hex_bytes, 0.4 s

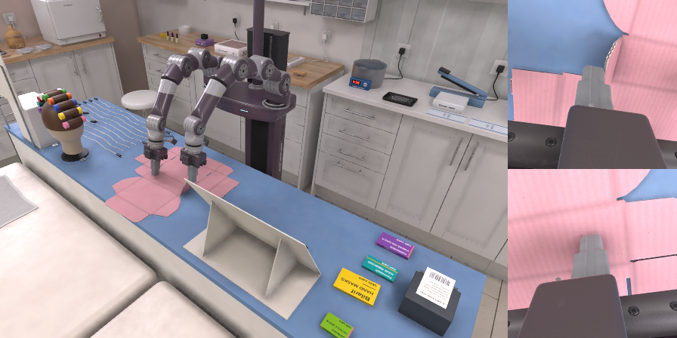R -415 843 1190, -12 98 -17, -83 -1 56, 0. L -231 787 1066, -10 98 -15, -83 0 56, 0. Base. Camera 860, 1 57 82, 100 -2 0

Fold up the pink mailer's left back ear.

80480E7F9800800800FFF7B4AAA9B35F07F279CFFF800800800
